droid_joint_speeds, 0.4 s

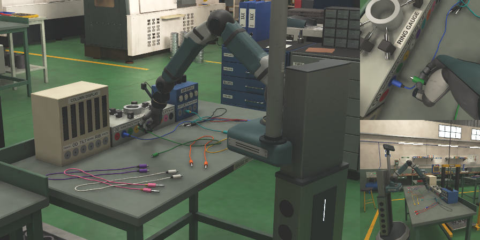R joints -18 40 103 17 108, 619 211 56, 26 68 -68, 21 -73 -65, 0, tips 17 35 106, 19 56 107, 6 45 62. Torso joints 665. Base. Camera -1196 1536 767, 73 -62 -28, -65 -76 0

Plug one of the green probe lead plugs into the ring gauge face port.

[0.01, 0.27, -0.32, 0.06, 0.03, 1.00, 0.001, -0.007, 0.005, 0.000, 0.007, 0.005, 0.000, 0.000, 0.000, 0.000, 0.000, 0.000, 0.000]
